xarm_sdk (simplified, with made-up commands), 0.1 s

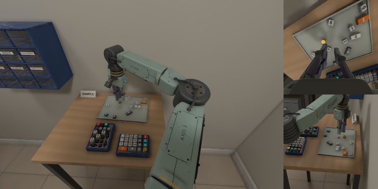R 777 60 72, -1 0 -100, -58 -81 0, 21. Base. Camera 242 -8 511, 78 -7 -62, -10 -100 0
arm.set_servo_cartesian([776.5, 60.2, 71.9, 179.8, 0.2, -35.5])
arm.set_gripper_position(148)
base.move(0.0, 0.0, 0.0)

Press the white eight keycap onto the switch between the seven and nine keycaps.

arm.set_servo_cartesian([824.4, 25.5, 61.9, 180.1, -0.2, -44.5])
base.move(0.1, 0.1, 0.0)
